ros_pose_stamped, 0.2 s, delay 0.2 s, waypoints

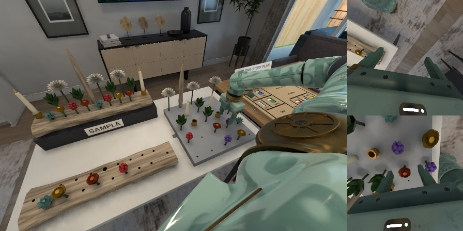R 278 -587 115, 0 1 -100, -94 34 0, 66. L 326 424 309, 0 0 -100, 0 100 0, 110. Base. Head -43 44. Camera 106 -56 606, 52 -49 -70, -68 -73 0
right_pose: {position: {x: 0.2782, y: -0.5871, z: 0.1151}, orientation: {x: -0.575, y: 0.818, z: 0.002, w: 0.002}}
right_gripper: {position: 0.0657}
left_pose: {position: {x: 0.3258, y: 0.4237, z: 0.3091}, orientation: {x: 0.000, y: -1.000, z: 0.001, w: 0.001}}
left_gripper: {position: 0.1100}
base: {forward: 0.0000, left: 0.0000, turn_left: 0.000}
head: {pan: -0.753, tilt: 0.773}

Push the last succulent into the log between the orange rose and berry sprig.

right_pose: {position: {x: 0.2531, y: -0.6870, z: 0.1051}, orientation: {x: -0.574, y: 0.819, z: 0.001, w: 0.000}}
right_gripper: {position: 0.0649}
left_pose: {position: {x: 0.3261, y: 0.4237, z: 0.3090}, orientation: {x: 0.000, y: -1.000, z: 0.000, w: 0.000}}
base: {forward: 0.0006, left: -0.0001, turn_left: 0.000}
head: {pan: -0.752, tilt: 0.773}
